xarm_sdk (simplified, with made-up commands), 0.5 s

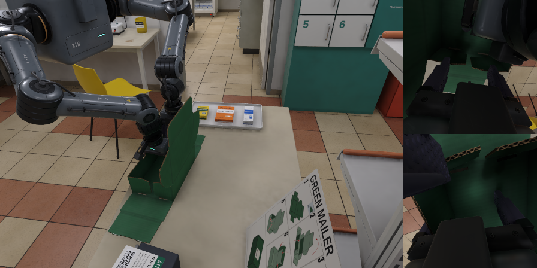R 445 -124 16, 1 20 -98, 100 9 3, 94. L 470 -51 89, -1 -6 -100, -99 -15 2, 76. Base. Camera 963 -779 722, -38 72 -58, 90 44 -3
right.set_servo_cartesian([445.0, -124.1, 15.8, 178.5, -11.2, 95.4])
right.set_gripper_position(848)
left.set_servo_cartesian([469.9, -51.1, 89.3, 178.9, -3.3, -81.6])
left.set_gripper_position(690)
base.move(0.0, 0.0, 0.0)

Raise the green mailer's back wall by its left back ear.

right.set_servo_cartesian([438.4, -126.2, 29.8, 179.6, -11.0, 95.0])
right.set_gripper_position(850)
left.set_servo_cartesian([467.7, -54.9, 79.9, 180.0, -3.2, -81.6])
left.set_gripper_position(687)
base.move(0.1, 0.0, 0.0)
